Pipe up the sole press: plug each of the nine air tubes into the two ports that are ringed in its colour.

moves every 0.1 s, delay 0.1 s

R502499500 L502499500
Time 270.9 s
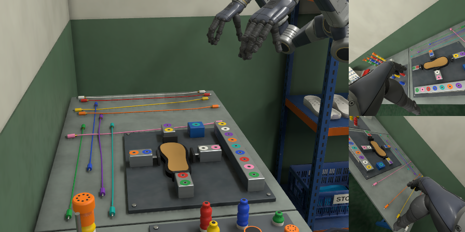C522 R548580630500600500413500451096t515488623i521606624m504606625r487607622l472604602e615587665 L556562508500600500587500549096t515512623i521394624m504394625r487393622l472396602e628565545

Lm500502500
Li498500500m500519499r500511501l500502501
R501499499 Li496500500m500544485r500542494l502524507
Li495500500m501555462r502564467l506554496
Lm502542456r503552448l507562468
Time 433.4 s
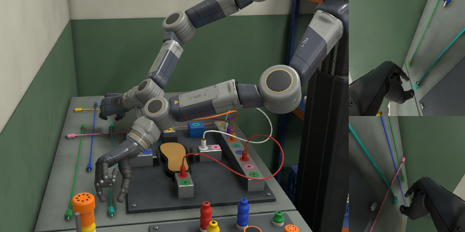C522 R443639579482567572402489485013t515527624i515567625m507543570r490540565l478540558e503565609 L463639455500581441599510514014t515474625i515433626m506456574r490460566l479461560e564577476

R500511500500503500500t500506499i500496499 L500510499499497501500t500494499i501506499l500500499
R500521500500504500500t500503500i500497500 L499519499499495501500t500497500i500503500l500501500
R500519500t501505499i501495499m500501500 L499518500500496501500
R500512500t501511497i502489497m500500498r500500497l500500498 L500511500
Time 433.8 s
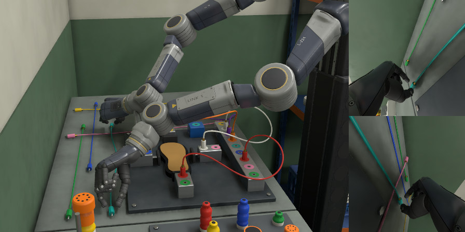C522 R443643579485566573401490489007t515531624i515563625m506543574r490540566l479539559e505568604 L462643455502580440598511518007t515469624i516438625m506456574r490460566l479461559e561577480

R501505500500500500500t501502500i500498500m500501500r500501500l500499500 L502505500t501500500
Rt503497501i499504501m500500501r500500501l500500501 L503504499
Rt504495501 Lt504501500
Rt504494502i499503501
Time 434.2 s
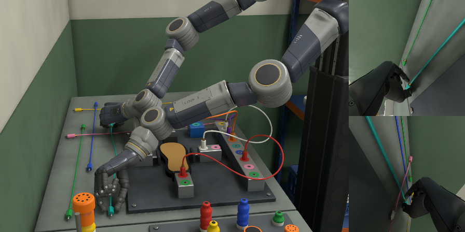C522 R443646579485566574401490490003t512535623i516561625m506544573r490540565l479539559e506569602 L462646455502580440598511519007t512468624i515437626m506456574r490460566l478461560e559576482

Rt505493502i499501500 Lt505501501
Rt506493502 Lt506501501
Rt505501502i501494500 Lt505496501i501506500
Rt504502501 Lt504495500
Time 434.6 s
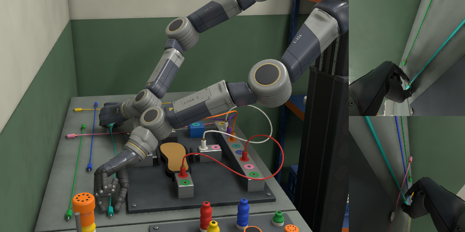C522 R443646579485566574401490490005t512534623i515563625m506544574r490540566l479539560e506569602 L462646455502580440598511519008t512469624i515437626m506456574r490460566l478461560e558576482

Rt503503501i501494500 Lt503494500i501507500
Rt503503499i500495498 Lt503494500i500505500
Rt504509497i502489496m500500498r500500498l500500498 Lt504495499i501506498
Rt505515495i503484494m500500497r500500497l501500497 Lt505489496i502512495m500500497r500499498l501499498
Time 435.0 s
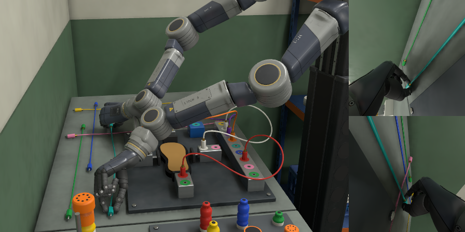C522 R443646578485566574401490490002t512535624i515560626m506544574r490540566l479539560e506569602 L462646455502580440598511519003t511466625i516441627m506456574r490460566l478461560e558576482

Rt505517494i503483494 Lt505483494i503518492r500500497
Rm500500497r500500497l501501497 Lt506482494m500500497l501500497
Rm500500497r500500497 Lm500500497r500500497l501500497
R502501501m500500497r500500497l500500498 L502502500i503516494m500500497r500500497
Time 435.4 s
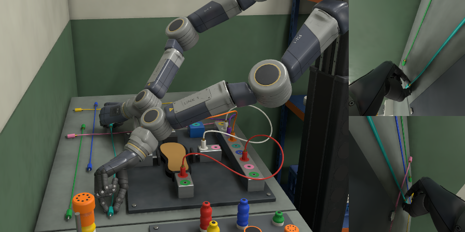C522 R443646578485566574401489490000t512536624i516559625m506544571r490540563l479540556e506570602 L462646455502580440598511519001t511466624i516443625m506456571r490460563l479461557e558576482

R502500501m500500497r500500497l500500498 L502501500m500500497r500500497l500500498
R502498501 L502499500m500500497r500500497l500500498
R502495500t504515495m500500497r500501497l500501498 L502496500
R501490499t503513496i502485495m500500497l500501498 L502491501m500500497r500499497l500499498
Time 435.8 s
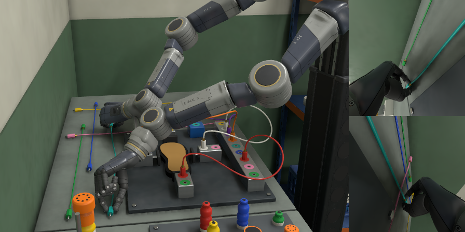C522 R443646579485566573401490490000t513536624i516559626m506544567r490540559l479540554e506569603 L462646455503580440598511519001t512466624i517443626m506456567r491460560l479461554e559576482

R501484499t502508498i501491497m500500497r500501498l500501498 L502485503t504487496i501511496m500500497l500499498
R502480497t502506498i501492497m500500497r499501499 L502480504t503492498i500507498r499499498
R502479496i501493498m500501498e493489503 L502479504m500499498r499499499l500499499
R501487498t502508498r499502499 L501487502r499498499
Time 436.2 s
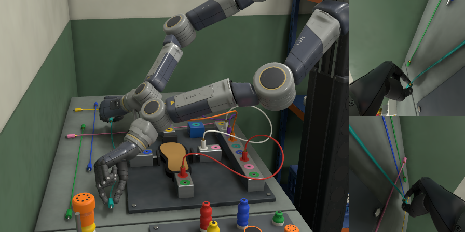C522 R443639577485566573401490490002t513535624i516559625m506544564r490541557l478541552e504567605 L462639456502580441598511519002t514466624i516443626m506456564r490459557l479460552e561577479

L501495500
hold
hold
R502477500i501491497m500500501 L501478501t500491497i501509497
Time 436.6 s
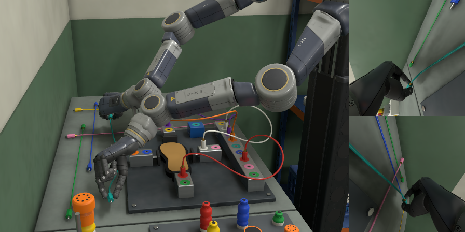C522 R443637577486566573401490490002t513535624i516560626m506545563r490543557l478541552e503565606 L462637456503580441598511519003t514466624i516443626m506455564r490458557l478459552e562577478

R502454500 L501455501t500490497e502491486
R502445500t502510497i502490497m500500499 L503446501t500489497i502511496e501488484
R503447499t502512496i502488496m500500499 L505448503t501487496i502513495l500499499e499489487
R504449497497500499500t501514495i502486495l500501499 L507450507503497500500t502485495i503514494m500500499r500499499
